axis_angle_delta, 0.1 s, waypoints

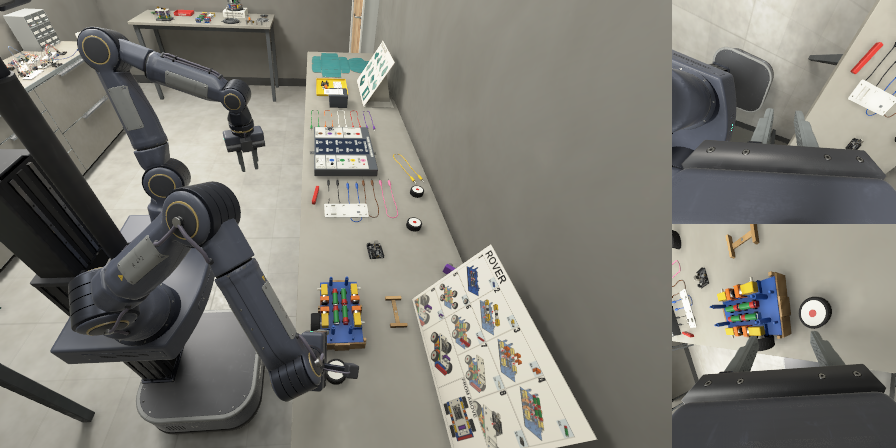R 509 -259 107, 25 50 -83, -5 -85 -52, 75. L 290 274 273, 0 0 -100, 95 32 0, 30. Base. Camera 488 -560 853, 7 70 -71, 100 -6 4

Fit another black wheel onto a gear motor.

right position: 1.4 -2.0 0.2; rotation: -0.06 -0.37 0.93 30.2
left position: 0.0 0.0 0.0; rotation: -0.98 0.16 -0.07 0.2
base: 0.0 0.0 0.0
